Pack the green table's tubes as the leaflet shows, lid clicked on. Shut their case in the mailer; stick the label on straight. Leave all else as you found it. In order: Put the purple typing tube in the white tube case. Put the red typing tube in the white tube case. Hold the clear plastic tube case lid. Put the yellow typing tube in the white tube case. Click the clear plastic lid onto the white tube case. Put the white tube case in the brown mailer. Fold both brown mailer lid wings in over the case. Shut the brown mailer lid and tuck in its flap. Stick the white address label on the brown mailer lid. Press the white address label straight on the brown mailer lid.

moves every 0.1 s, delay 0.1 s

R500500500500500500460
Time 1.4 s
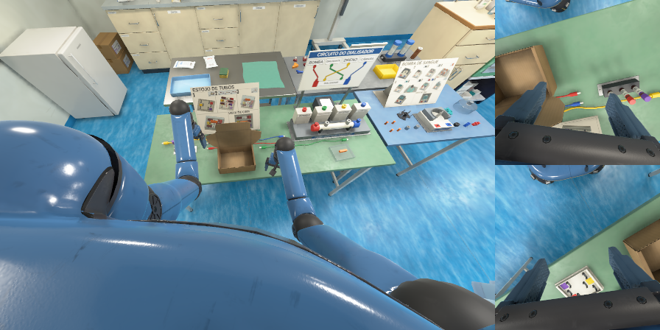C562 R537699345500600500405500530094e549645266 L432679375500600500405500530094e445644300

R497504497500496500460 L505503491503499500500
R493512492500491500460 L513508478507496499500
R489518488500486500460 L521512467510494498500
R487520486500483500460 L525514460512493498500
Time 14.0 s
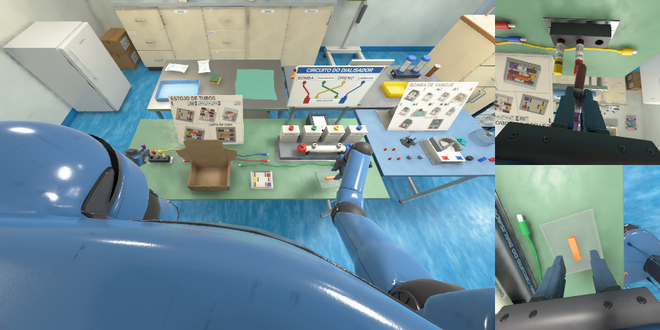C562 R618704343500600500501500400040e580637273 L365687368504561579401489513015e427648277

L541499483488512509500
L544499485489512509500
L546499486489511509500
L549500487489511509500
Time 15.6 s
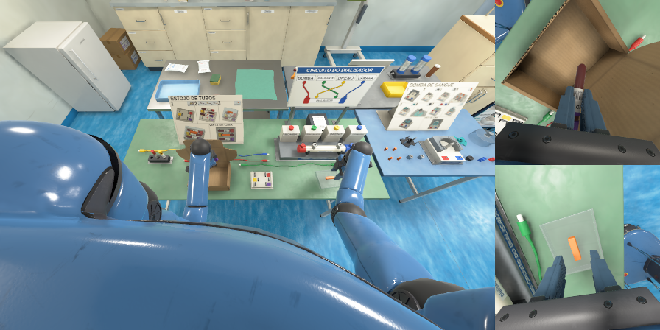C562 R618704343500600500501500400040e580637273 L453691350491597521446478581015e452654260

L551509494489511508500
L551509494489511507500
L551509494489510507500
L550511493489510508500
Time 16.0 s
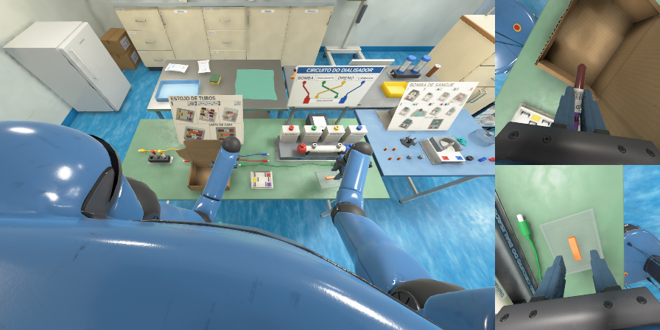C562 R618704343500600500501500400040e580637273 L473694348482598509460485591015e456653269

L550512492489511508500
L549512491489511508500
L548513490488511508500
L545514488488511508500
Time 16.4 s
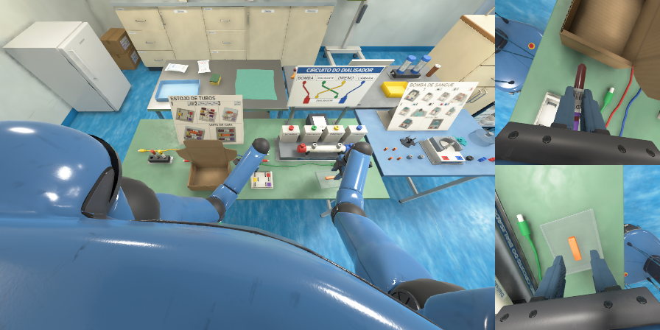C562 R618704343500600500501500400040e580637273 L495700344469595497477496597015e467650281

L543515487489511508500
L538517487490510508500
L533517487491509507500
L523520491493506504500
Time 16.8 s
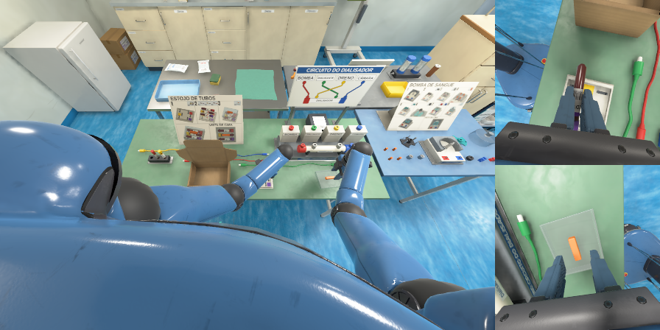C562 R618704343500600500501500400040e580637273 L516708338453587486494513599015e484642291

L510523496
L502518499499501500500
hold
L500501500
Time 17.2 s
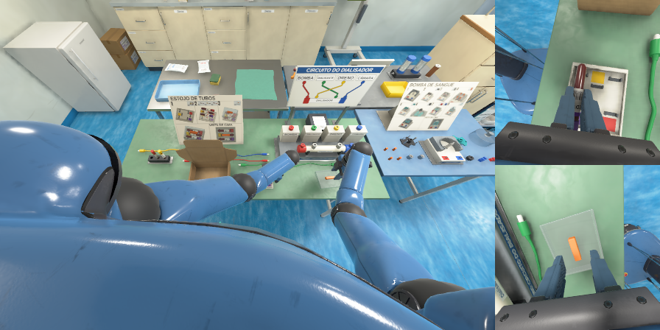C562 R618704343500600500501500400040e580637273 L520716336449585484498518598015e495634297

hold
hold
L499504499
L498510499500501499500
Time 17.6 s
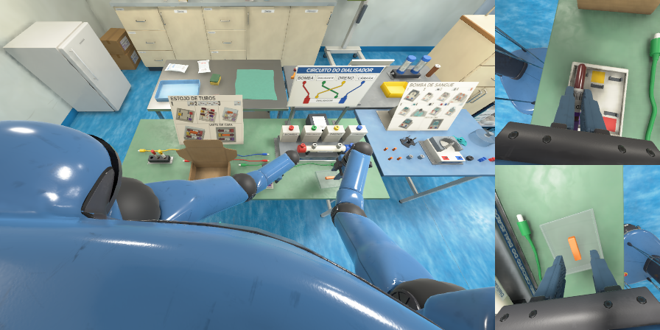C562 R618704343500600500501500400040e580637273 L520716336450585484498517598015e495633297

L498512499500502499500
L499510500500501500506
L500506500
hold
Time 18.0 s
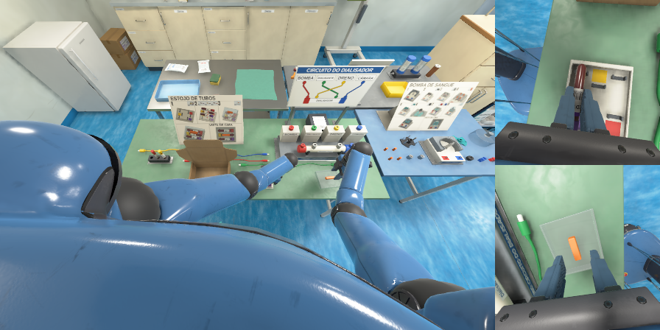C562 R618704343500600500501500400040e580637273 L520721336450585485500517598015e497632299

hold
hold
hold
hold
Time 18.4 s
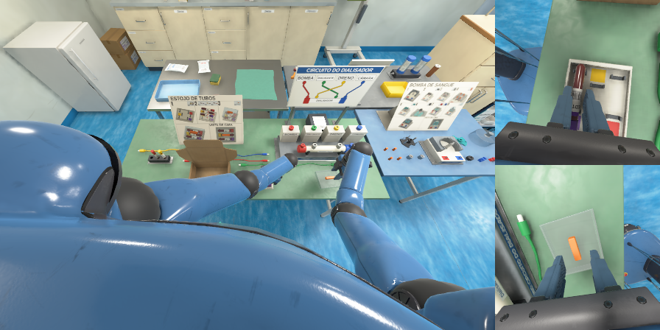C562 R618704343500600500501500400040e580637273 L520721336450585485500517598021e497631299

hold
L500487500
L498475500501500500510
L487475501503497498500
L476480503506494495500
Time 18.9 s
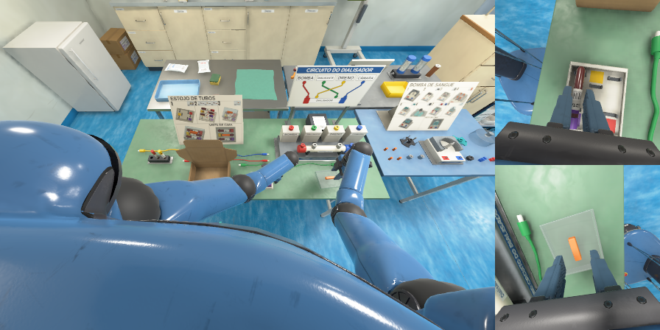C562 R618704343500600500501500400040e580637273 L520716336450586485500517599021e493635296

L468483504507493494500
L460483506509491493500
L454484507511489492500
L450486506511488491500
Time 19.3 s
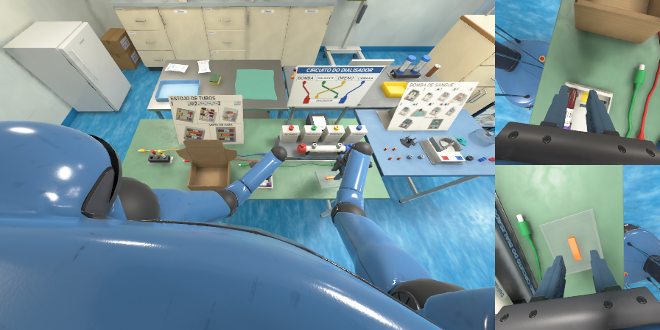C562 R618704343500600500501500400040e580637273 L507707338460591490490506599031e476647285

L449488506511489491500
L449490506512489491500
L448492506512488491500
L448494506511488491500
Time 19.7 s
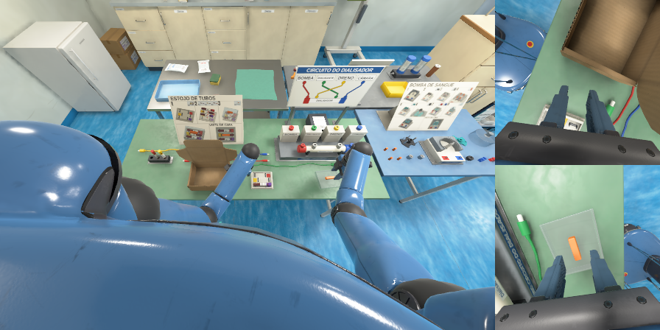C562 R618704343500600500501500400040e580637273 L487702340474596499475494597031e459653271

L448496506511489491500
L447498506512489492500
L447498506512488492500
L447499507512488491500
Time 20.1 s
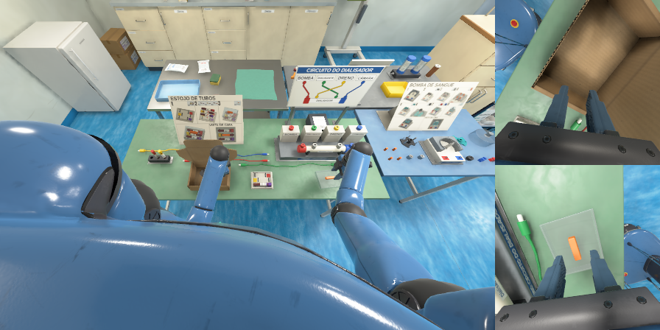C562 R618704343500600500501500400040e580637273 L461700343489598514454482587031e452654257

L447501507512489491500
L448502507512489492500
L448503507512488492500
L448504508512488491500
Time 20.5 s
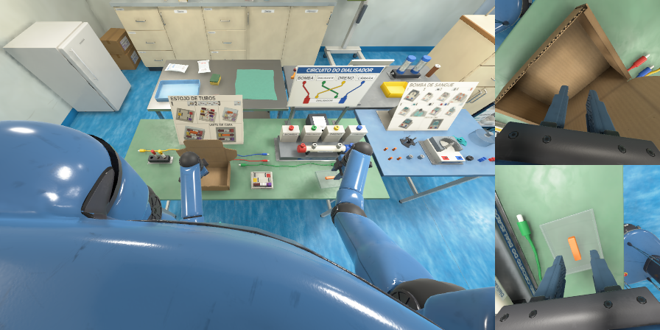C562 R618704343500600500501500400040e580637273 L438700346499595530437476574031e454653250

L449504509512488491500
L449505509512488491500
L450505509512488491500
L452505510511488491500
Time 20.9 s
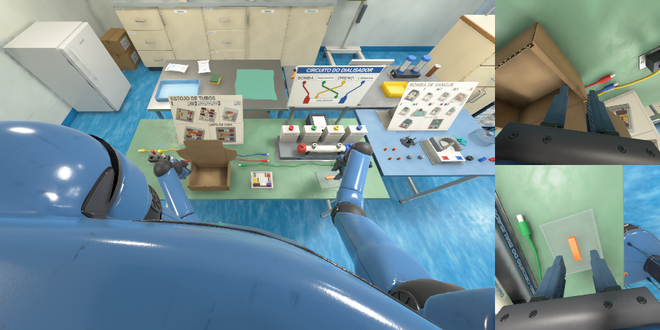C562 R618704343500600500501500400040e580637273 L416702350506588547421475556031e455653255

L453506511511488491500
L455506511512488491500
L457505511512488491500
L459505512511489491500
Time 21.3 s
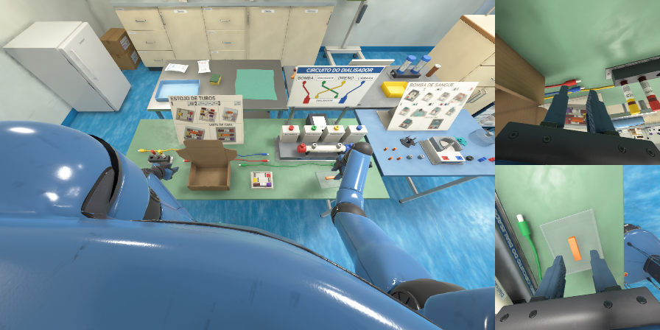C562 R618704343500600500501500400040e580637273 L398705354508579561411478539031e449653263

L460504513511489491500
L462504514511488491500
L465504515511488491500
L467503516511488491500
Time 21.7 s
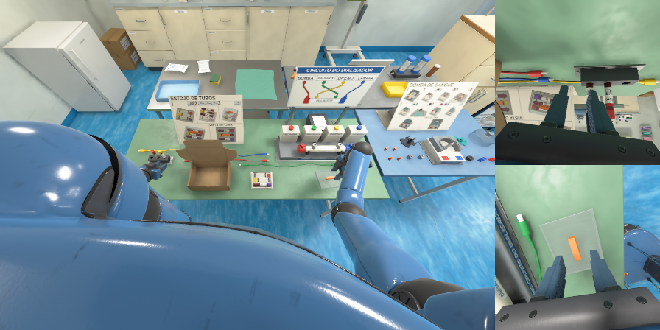C562 R618704343500600500501500400040e580637273 L377707360506563577402488517031e437652270

L472503518510489492500
L481505522507493495500
L489506524504496497500
L496506522
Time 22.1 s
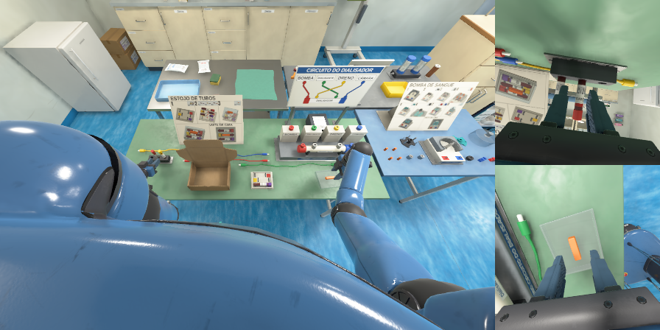C562 R618704343500600500501500400040e580637273 L365709369501551586400499501031e426648277

L500505516
L501502508
L500500502
hold
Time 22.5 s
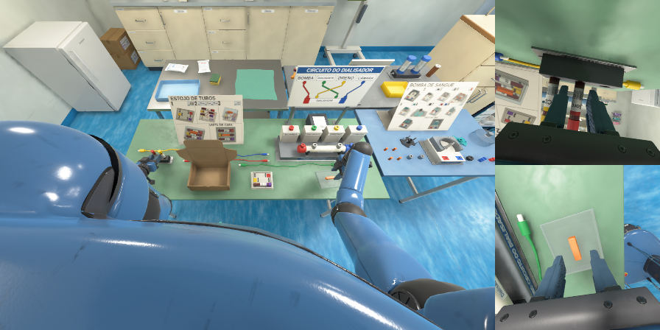C562 R618704343500600500501500400040e580637273 L364712376500550587400500500031e421645282

L500500499500500500482
hold
L500500500
hold
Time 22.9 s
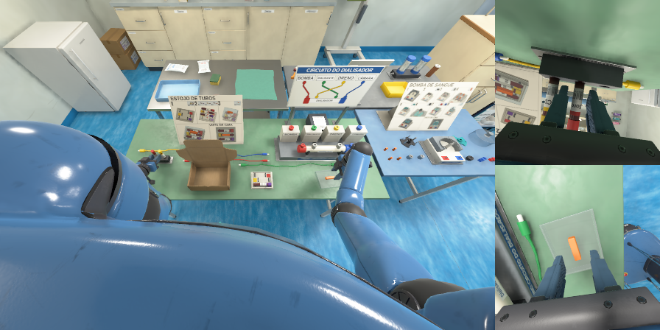C562 R618704343500600500501500400040e580637273 L364712376500550587400500500031e421645283

hold
hold
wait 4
L499500500
hold
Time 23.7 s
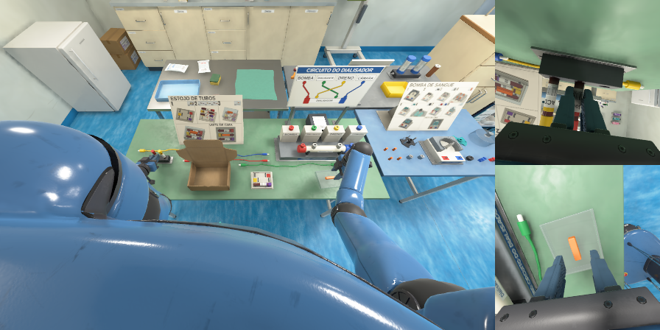C562 R618704343500600500501500400040e580637273 L364712376500550587400500500015e421645283

hold
L500484499
L501469498
L505462491497503503500
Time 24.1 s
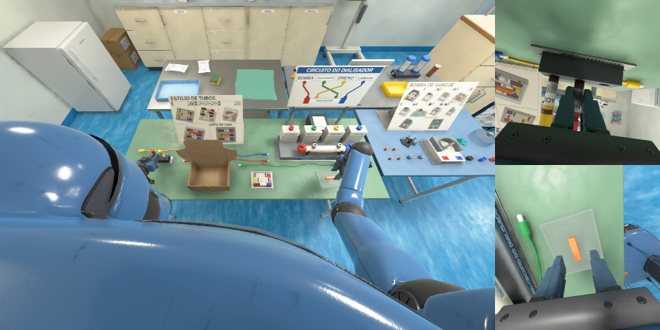C562 R618704343500600500501500400040e580637273 L364711376500550587400500500015e422646282

L510459484494506507500
L514459477493508509500
L518462474491509511500
L522466474490510511500
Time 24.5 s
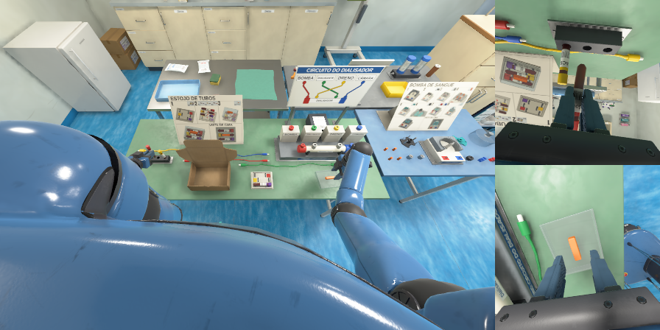C562 R618704343500600500501500400040e580637273 L368691369501556583401491508015e431650274

L527470475491510511500
L531475477491510511500
L535479479490510511500
L540484482490511512500
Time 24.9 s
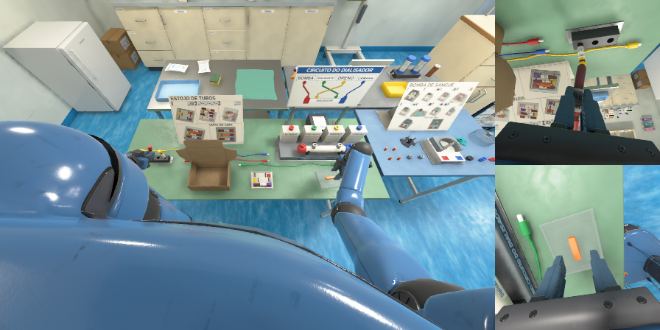C562 R618704343500600500501500400040e580637273 L379677358501568573406476524015e441653268

L543488483490511512500
L546491484490510511500
L548494486490510511500
L549497488491511511500
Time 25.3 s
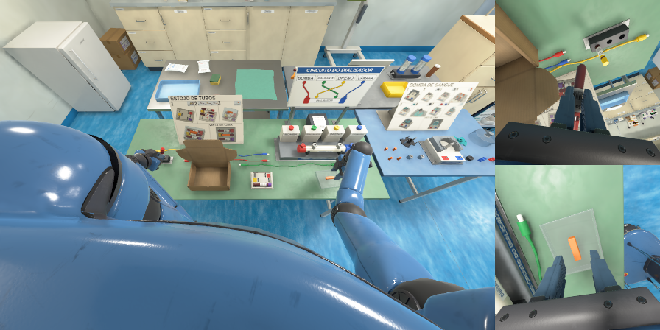C562 R618704343500600500501500400040e580637273 L398671350498579562416465542015e451654261

L550500489491510510500
L551504491491509510500
L551506493491509510500
L550508495491509509500
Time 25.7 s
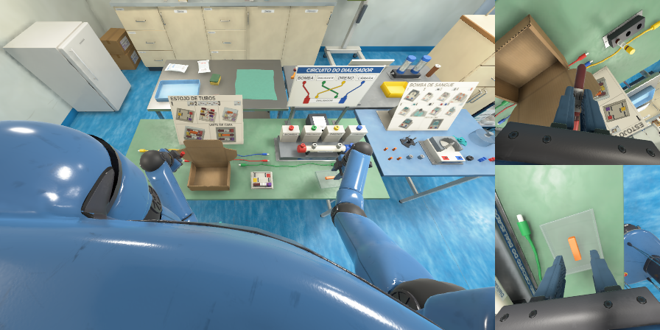C562 R618704343500600500501500400040e580637273 L420671345492586550430459559015e457653250

L549510496492509509500
L549512497492509509500
L549512498492509508500
L549514499492508508500
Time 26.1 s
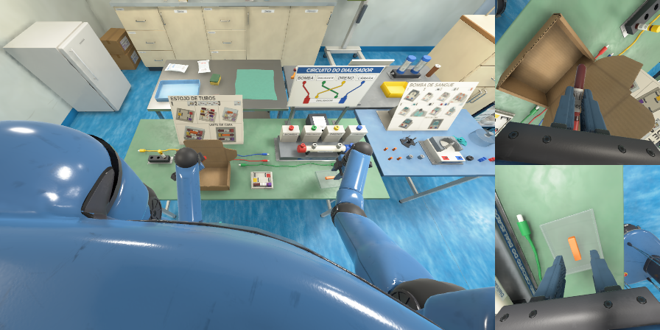C562 R618704343500600500501500400040e580637273 L442675344484590540445458572015e452653246

L549516500492508508500
L549516502492508508500
L548517502492507508500
L548518502492507508500
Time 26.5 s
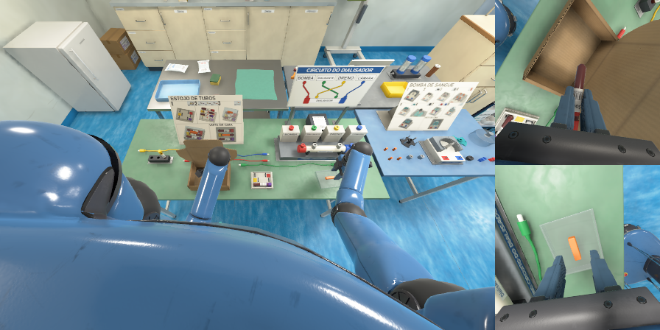C562 R618704343500600500501500400040e580637273 L464682343476592532460460583015e450653254

L547519503492508508500
L547520505493508508500
L546520505493507508500
L545521506492507507500
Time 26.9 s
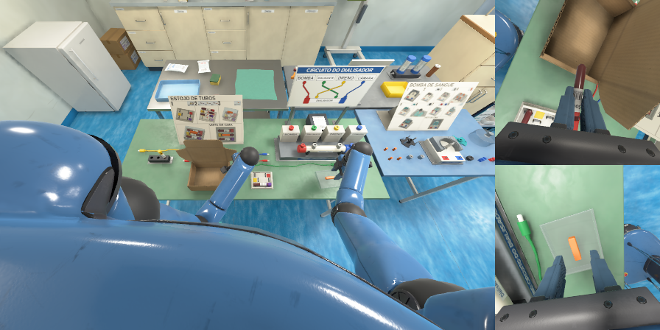C562 R618704343500600500501500400040e580637273 L485690345466591525475466591015e458653267

L544522507492507507500
L544522508493507508500
L543523508493508507500
L538523508493507506500
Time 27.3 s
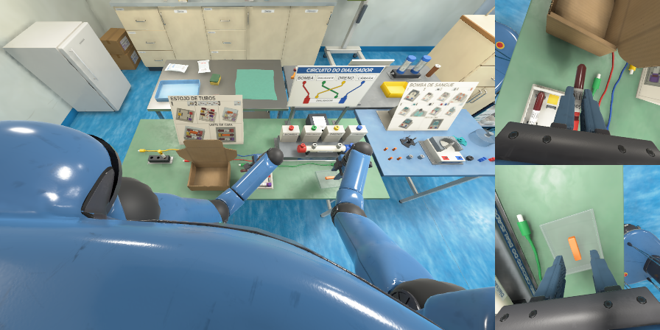C562 R618704343500600500501500400040e580637273 L505700348456588519489474596015e474649281

L534522507494505506500
L524522504496504504500
L511524502
L502519500
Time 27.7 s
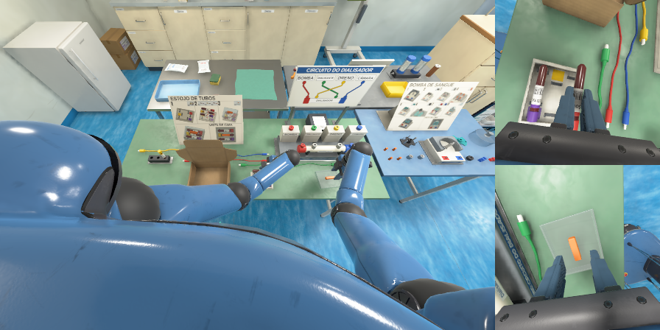C562 R618704343500600500501500400040e580637273 L519711351449585515499482598015e490638292

L499508499
hold
hold
R500502500 L500501500
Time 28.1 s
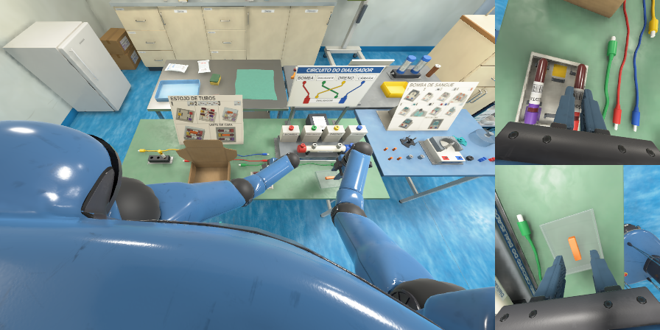C562 R618704343500600500501500400040e580637273 L520716351450585515500482598015e493636294

R500512502500496500500 L500506499
R499522504500492500500 L500511499
R499525503501492500500 L499512499
R499525502501495500500 L499509499
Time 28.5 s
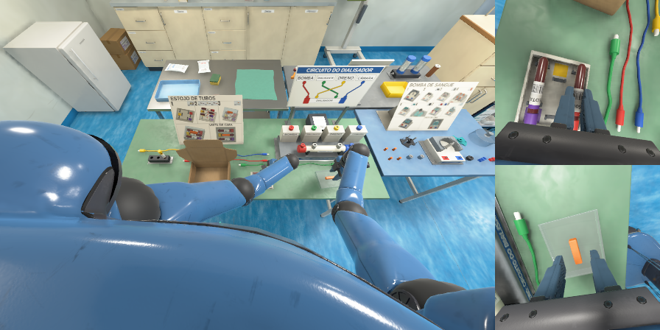C562 R618708344500600500505500400040e580636275 L520718351450585515500482598015e494636295

R499520501500498500500 L500504499
R500514500 L500501500
R500507499 L500500500
hold
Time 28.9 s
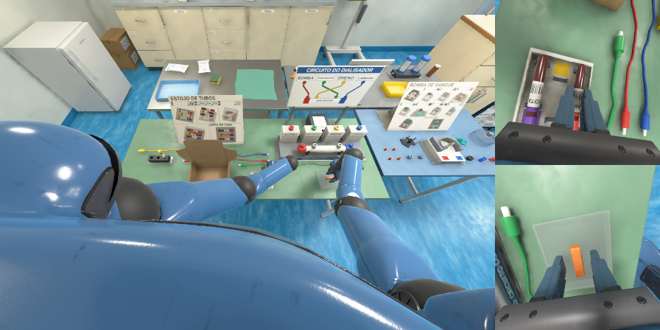C562 R617719344500600500512500401040e582633278 L520721350450585515500482598015e495634296

R500500500
R500500500500500500460 L500500500500500500506
hold
hold
hold
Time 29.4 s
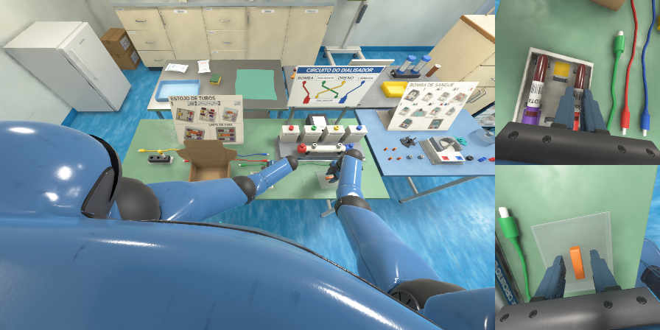C562 R617719344500600500511500401040e582633278 L520721351450585515500482598015e495634296

hold
hold
hold
hold
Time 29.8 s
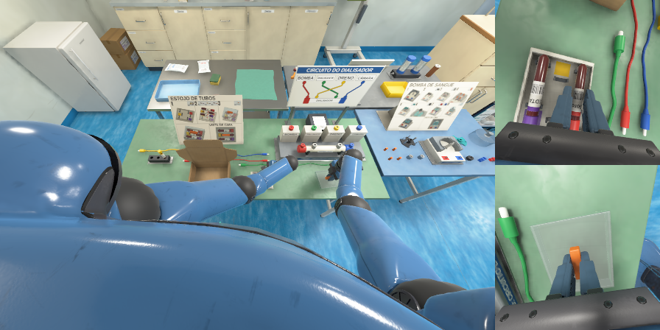C562 R617719344500600500511500401013e582633278 L520721351450585515500482598021e495634296

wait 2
R500487500 L500487500
R498474500 L498474500500500500509
R491471497500501500500 L488471500502497497500
R483473494500503500500 L476473501505495495500
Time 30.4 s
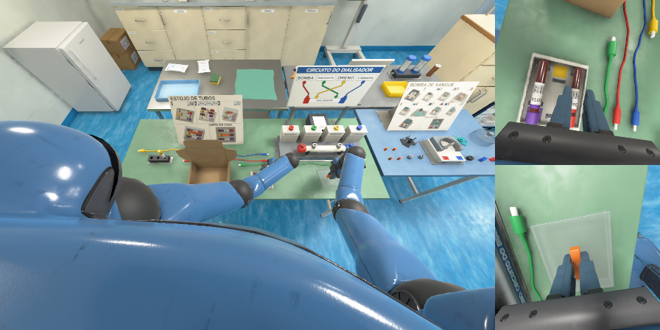C562 R616712344500600500511500401013e580635275 L519714351451586515499482598021e491637293

R477474492500504500500 L468474501506494493500
R470475491500505500500 L461472502507492491500
R469478490499506500500 L456472503509491490500
R475482492499505500500 L452475503509491490500
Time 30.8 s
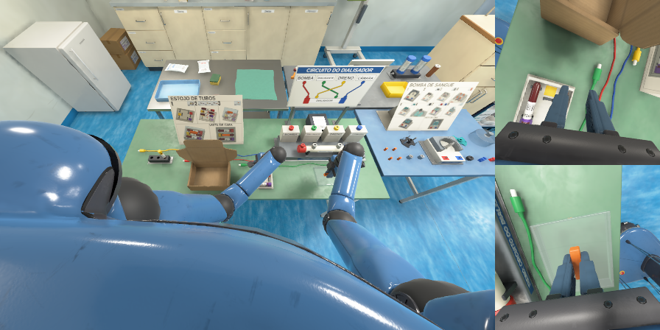C562 R606701341500600501504501400013e574641268 L505701352461590520486473595030e475647284

R484488495 L451480502509490490500
R492495497500501501500 L450484501510490490500
L449487502510490489500
L447491502510490489500
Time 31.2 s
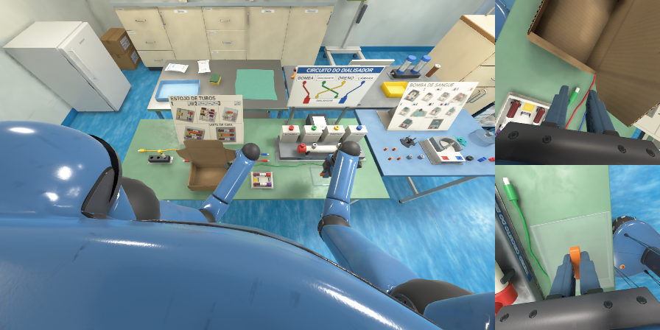C562 R600697339500600500500500400013e570644264 L483693353472592528467464587030e460653271

L446495501510490489500
L447497501510490489500
L447499502510490489500
L447502502510490489500
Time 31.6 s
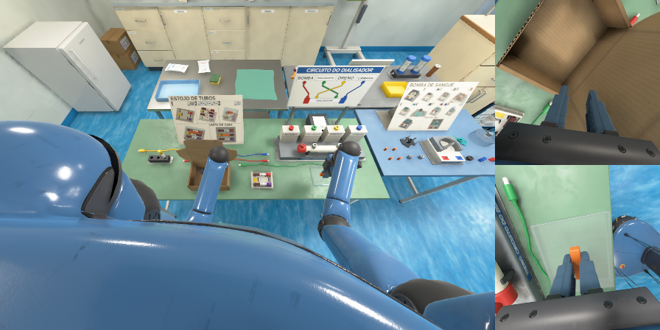C562 R600697339500600500500500400013e570644265 L459691353484591538447459575030e451654256

L448505502510490489500
L448507503510490489500
L447509503510490489500
L447511504510489489500
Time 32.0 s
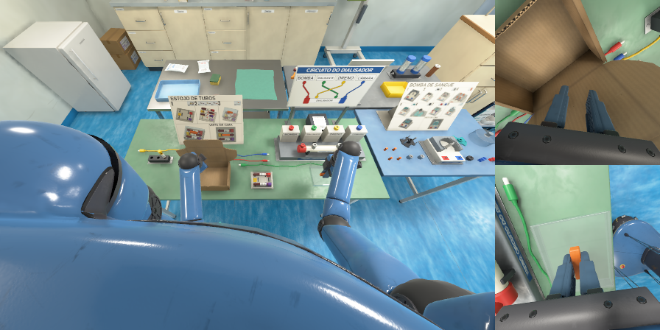C562 R600697339500600500500500400013e570644265 L436693355494586550430460559030e454653248

R500500500 L448512505511489488500
L450512505511490488500
L451513506510490489500
L452513507510489489500
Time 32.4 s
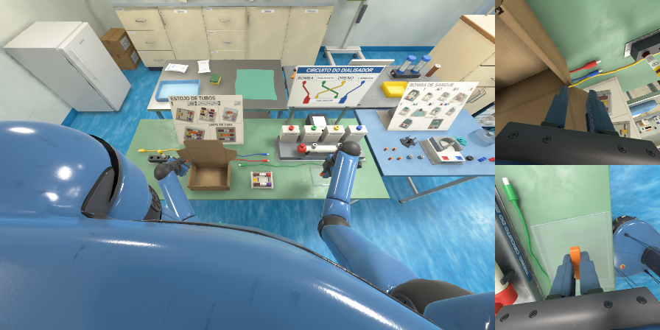C562 R600697339500600500500500400013e570644265 L416697356500579561417466543030e457653252

L454513508510489488500
L457513509510489488500
L460511510510490488500
L462510511510490488500
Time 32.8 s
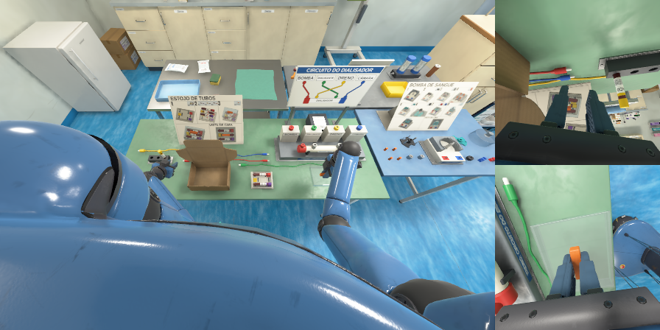C562 R600697339500600500500500400013e570644264 L393704360503567575405479522030e451654261

L464508512510489488500
L467507513510489488500
L473507516508491490500
L482508520505494494500
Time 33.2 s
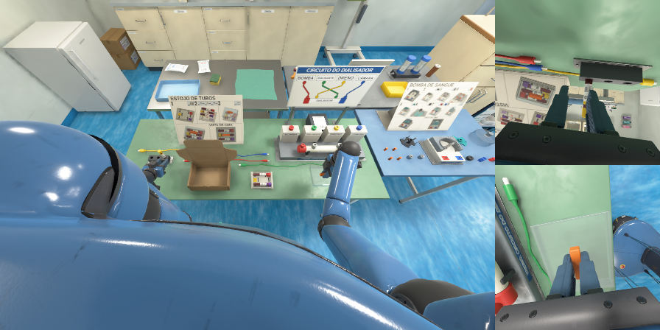C562 R600697339500600500500500400013e570644265 L379707365502555584400494506030e439652270

L491508522503497497500
L497506521
L500504515500499500500
L501502507
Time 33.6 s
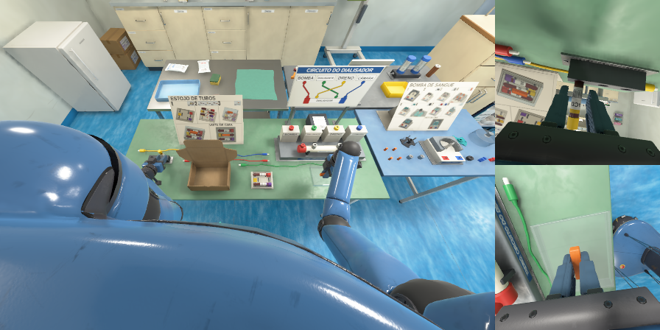C562 R600697339500600500500500400013e570644264 L374711375500550587400500500030e430649277

hold
hold
L500500499500500500482
hold
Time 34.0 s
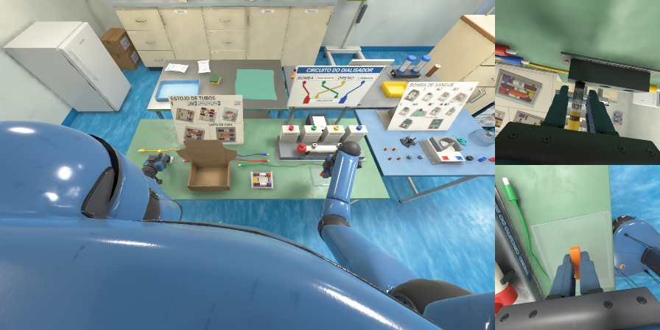C562 R600697339500600500500500400013e570644265 L374712376499550586400500500030e430649279

hold
hold
hold
hold
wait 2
